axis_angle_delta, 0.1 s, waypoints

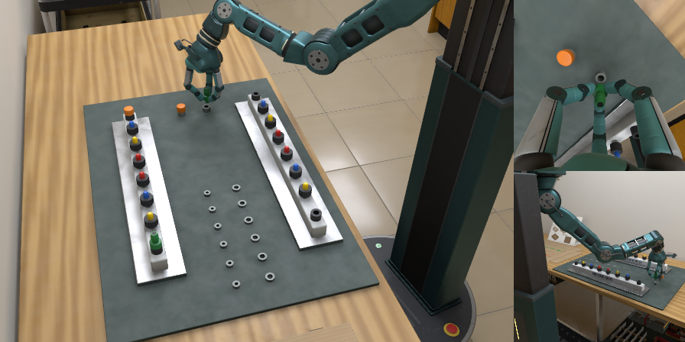R 456 -396 926, 0 0 -100, -100 9 0, 17, tips 0 -16 152, 15 9 151, -14 8 152. Base. Camera 922 845 1804, -34 -67 -66, -90 44 0

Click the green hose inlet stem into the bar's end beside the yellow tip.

position: -0.3 5.4 3.3; rotation: 0.59 -0.08 -0.80 0.3; gripper: 0.2; thumb: 0.0 2.4 -1.5; index: -3.0 -1.7 -2.3; middle: 3.1 -1.8 -2.4
base: 0.0 0.0 0.0
